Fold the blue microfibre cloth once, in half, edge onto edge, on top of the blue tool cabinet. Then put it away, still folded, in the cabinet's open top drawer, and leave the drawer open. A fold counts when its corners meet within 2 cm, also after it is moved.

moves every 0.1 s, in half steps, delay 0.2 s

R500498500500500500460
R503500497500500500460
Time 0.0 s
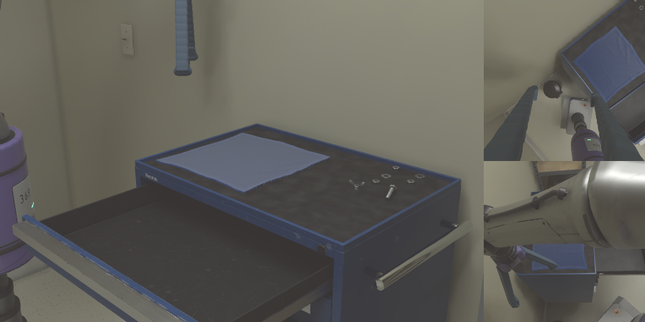C521 R459593705500600500499500400190e370445659

R510504494500500500460
R525514489500500500460
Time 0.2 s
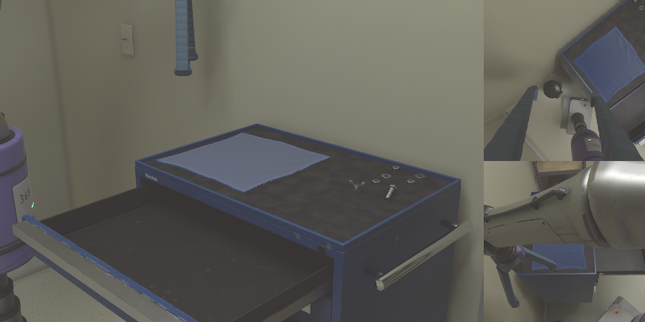C521 R459593704500600500499500400174e370445659

R542526482500500500460
R560536475500498500460
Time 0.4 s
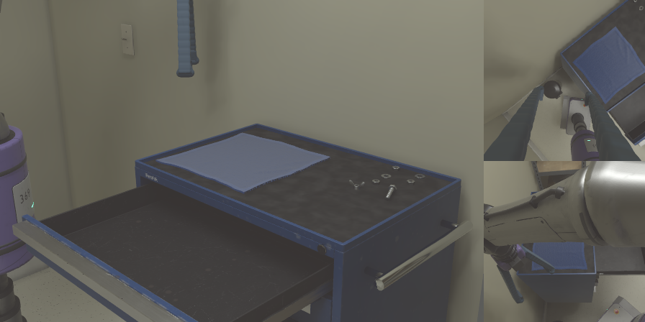C521 R462595703500600500499500400145e372445660

R573542469502498499460
R578546465500500497460
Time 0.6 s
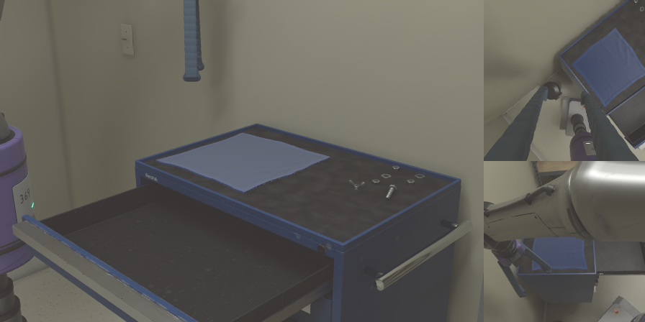C521 R468599701499600500500500400105e378448660

R579548463500500497460
R578550465497498497475
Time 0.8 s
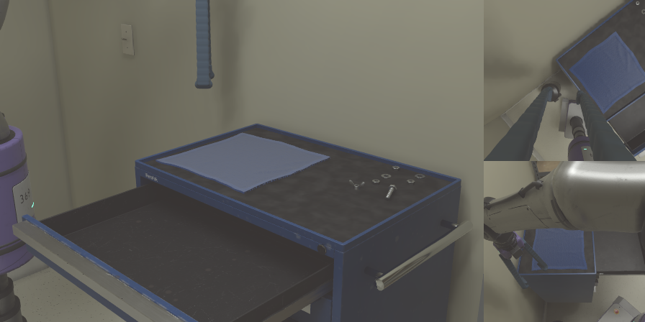C521 R476604697499600501500501400065e386451660

R576554466
R570558471
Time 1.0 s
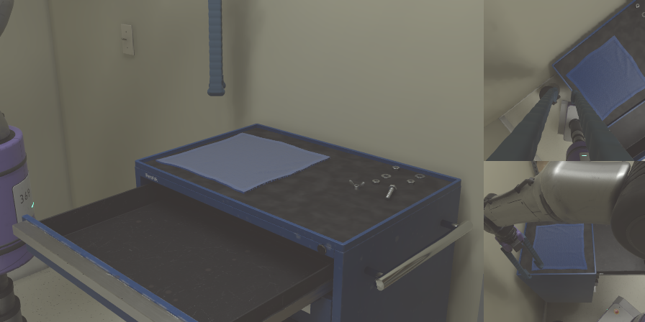C521 R485610693498600500501500400040e394456661

R562564473
R546560479
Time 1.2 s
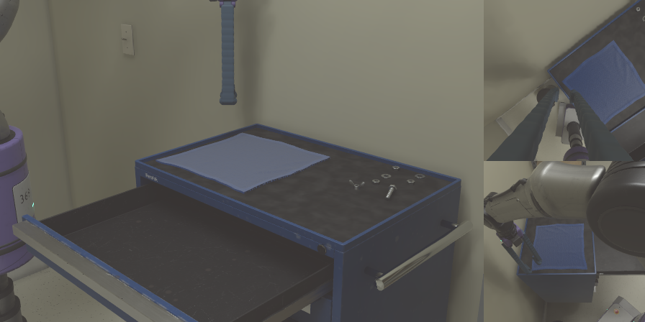C521 R493616690498600500501500400040e402461661

R531550487
R518534490
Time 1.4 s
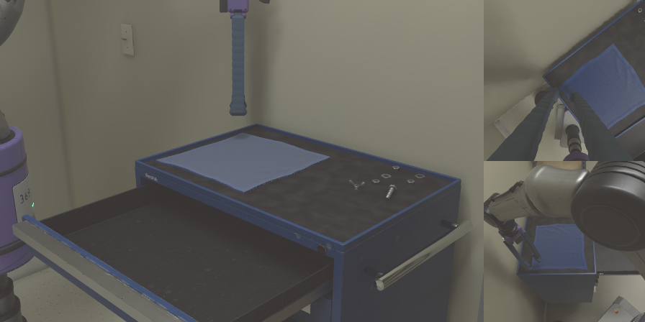C521 R498624688498600500501500400040e409465661

R510524494
R506512498500500497500
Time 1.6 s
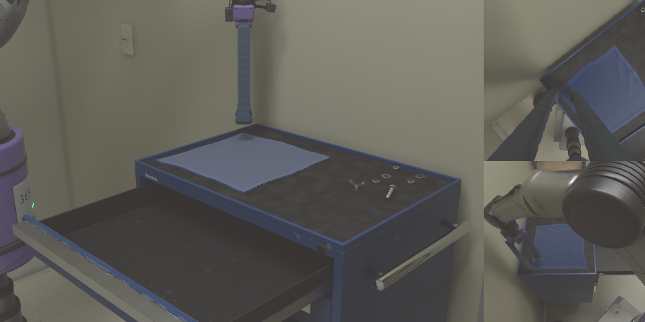C521 R501628686499600500501500400040e412467661

hold
R497498500
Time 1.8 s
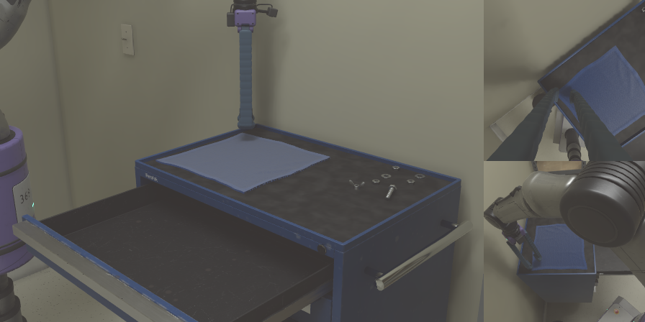C521 R502630686499600500501500400040e412468661

hold
hold
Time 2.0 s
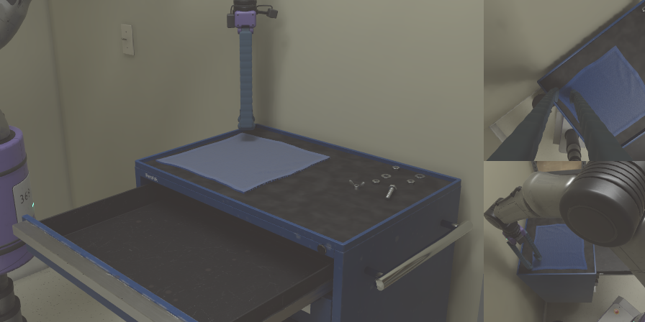C521 R502630686500600500501500400040e412468661

hold
hold
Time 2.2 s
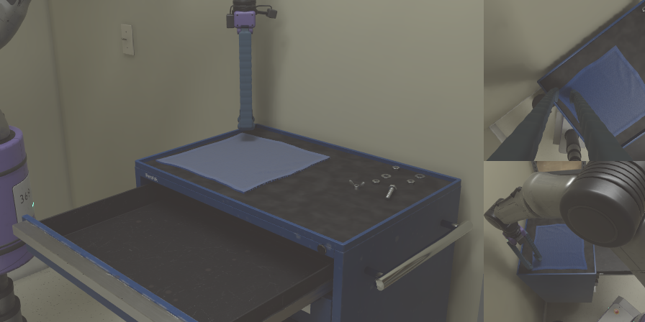C521 R502630686500600500501500400040e412468661

R497492500
hold
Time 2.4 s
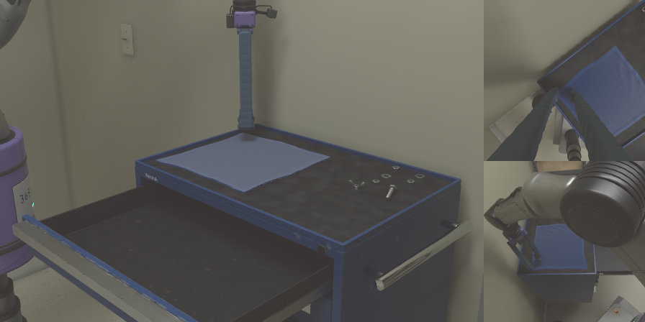C521 R502630686500600500501500400040e412468661

hold
hold
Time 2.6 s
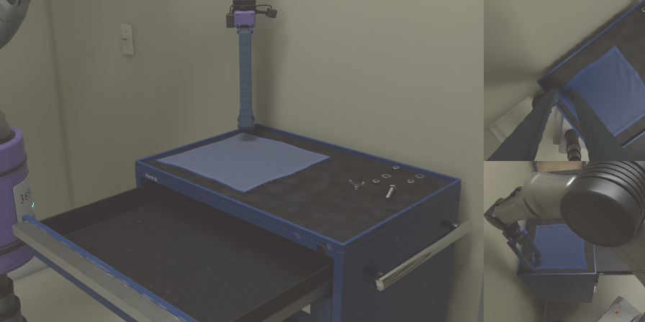C521 R501630686500600500501500400040e412467661

R498498501
R496500501
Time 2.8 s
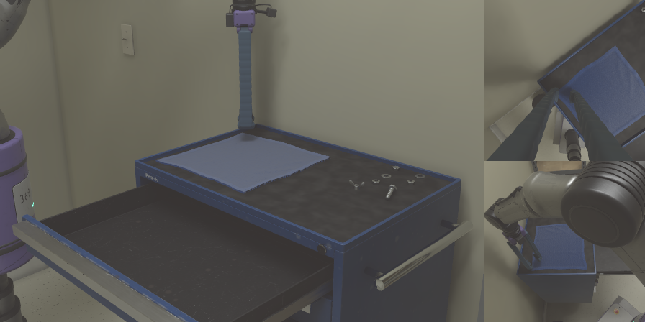C521 R501630686500600500501500400040e412467661

R493502504
R493504504
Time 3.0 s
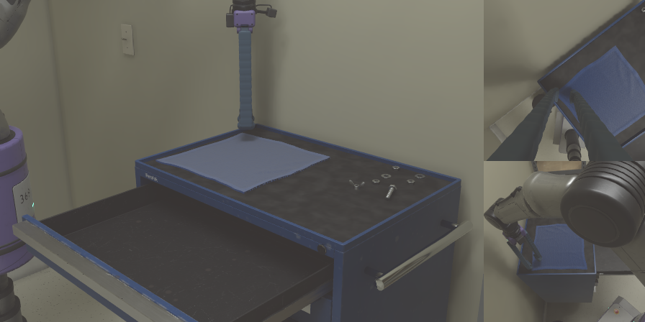C521 R501630686500600500501500400040e412467661

R493504504
R493506504
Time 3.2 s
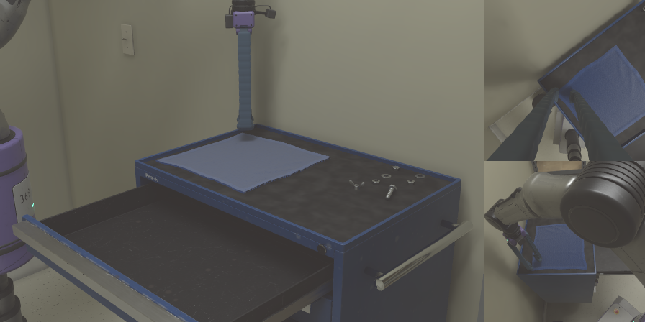C521 R501631687500600500501500400040e412467661

R491506502
R494506502
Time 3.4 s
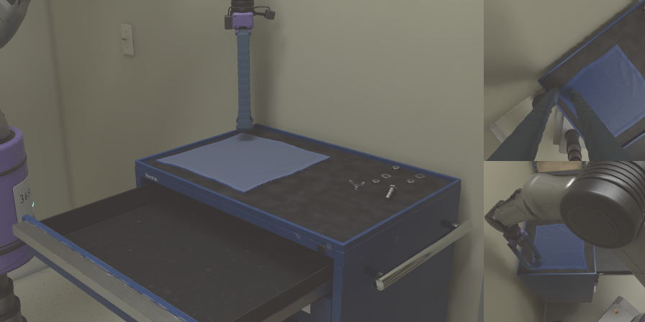C521 R500632687500600500501500400040e412467661

R497506500
R499508498
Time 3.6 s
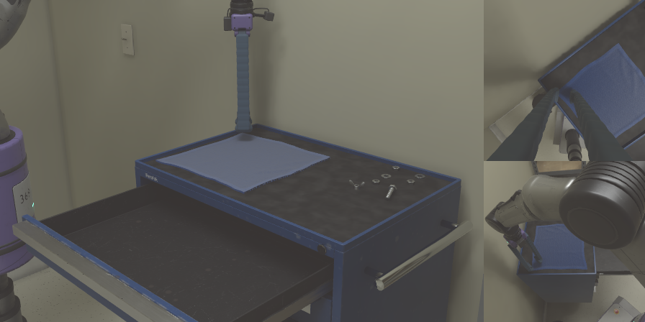C521 R499633687500600500501500400040e412468662

R499510498
R498508501
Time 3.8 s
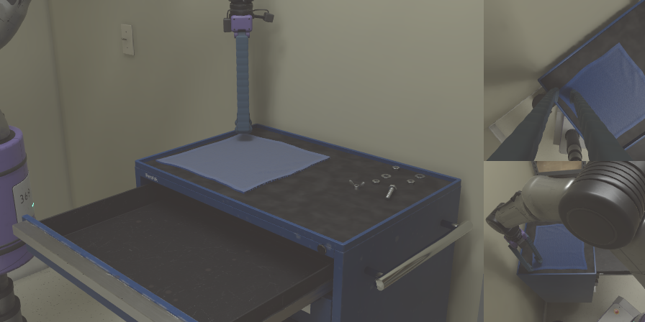C521 R499633687500600500501500400040e412468662

R498508501
R497508500
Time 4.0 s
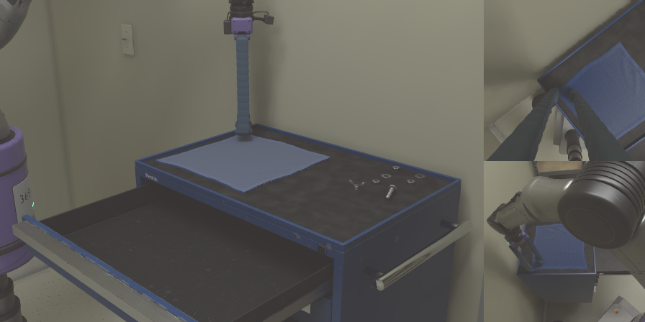C521 R500635687500600500501500400040e413468662

R499508498
R499508498502500499500
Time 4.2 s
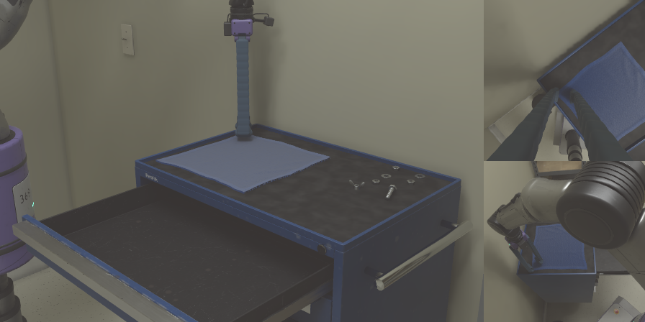C521 R499636687500600500501500400040e413469662

R498508501
R497508500
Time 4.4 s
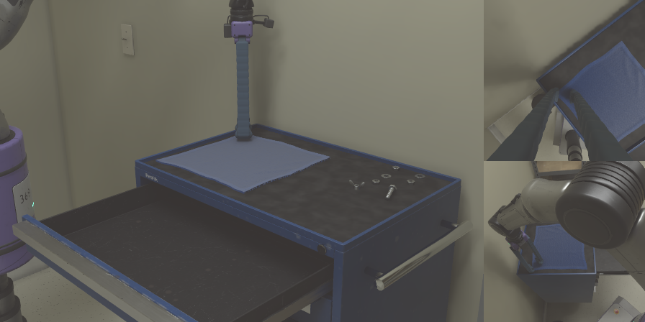C521 R500638687500600500501500400040e414469662

R497508500
R498496501
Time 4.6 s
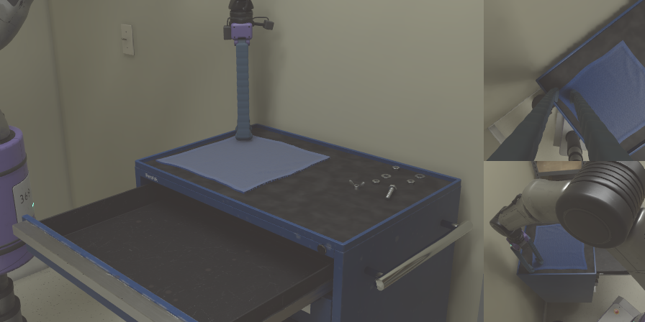C521 R500639687500600500501500400040e414469662

hold
hold
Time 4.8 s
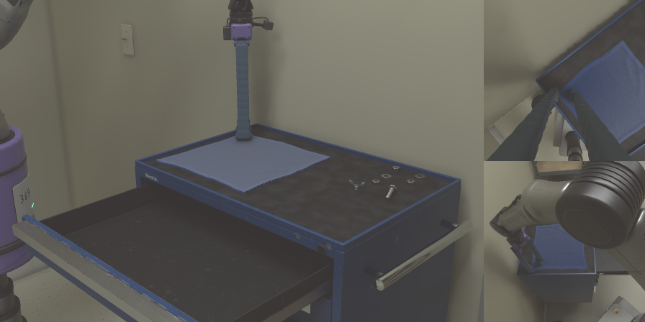C521 R500638687500600500501500400040e414469662

hold
hold
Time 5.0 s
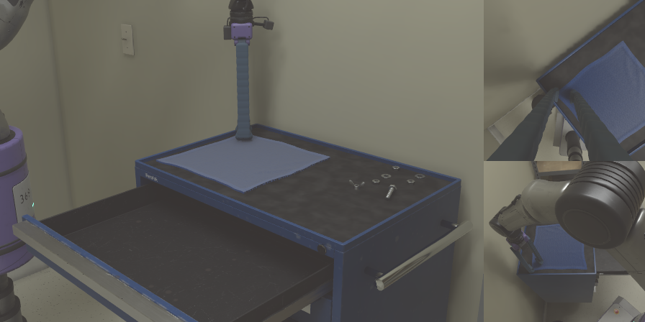C521 R500638687500600500501500400040e414469662

hold
R497500500
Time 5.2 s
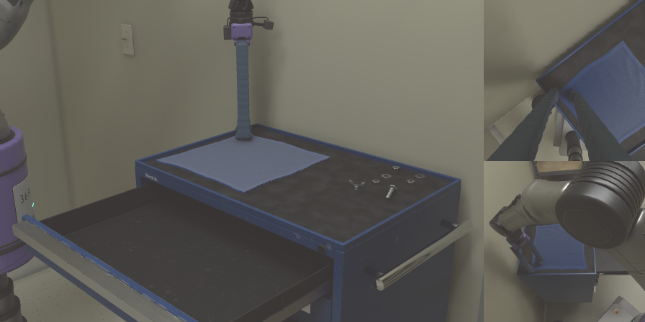C521 R500638687500600500501500400040e414469662

R496502498
R498502494
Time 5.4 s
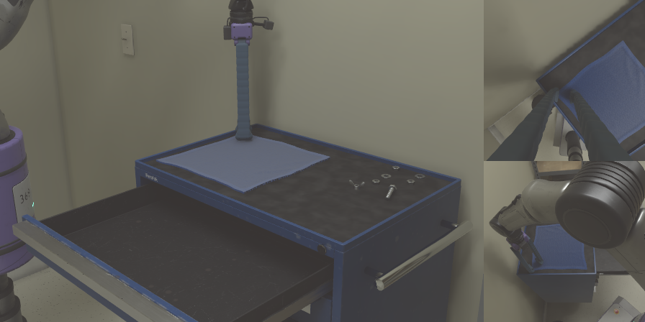C521 R500638687500600500501500400040e414469662

R498502491500498500490
R498502489
